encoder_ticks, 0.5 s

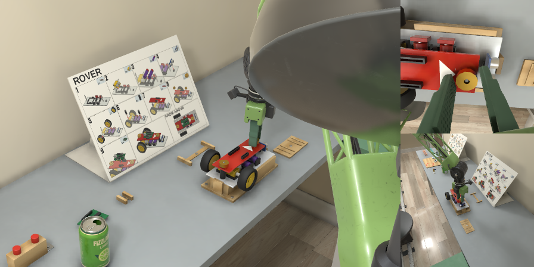R joints 9 42 96 0 43 120, 889 -124 888, -1 1 -100, 78 -62 -1, 32. Torso joints 570. Base. Camera -384 533 1794, 79 -31 -53, -34 -94 4
2145,2521,3135,2053,2540,3409,32,570,0,0,2048

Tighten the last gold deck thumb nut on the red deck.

2144,2522,3134,2046,2540,2894,32,570,0,0,2048
